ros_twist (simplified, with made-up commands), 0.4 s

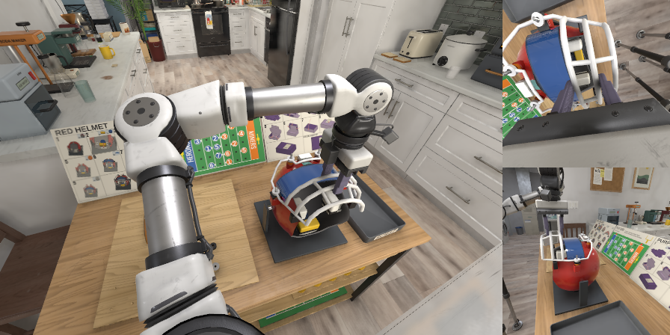R 483 -367 323, 0 0 -100, -99 17 0, 45. Base. Head -25 43. Camera 245 -36 702, 66 -31 -68, -43 -90 0

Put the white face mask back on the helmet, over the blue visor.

twist: {linear: {x: 0.001, y: 0.001, z: -0.011}, angular: {x: 0.00, y: 0.00, z: 0.00}}
gripper: {position: 0.058}
cmd_vel: {linear: {x: 0.000, y: 0.000}, angular: {z: 0.000}}
head: {pan: 0.00, tilt: 0.00}
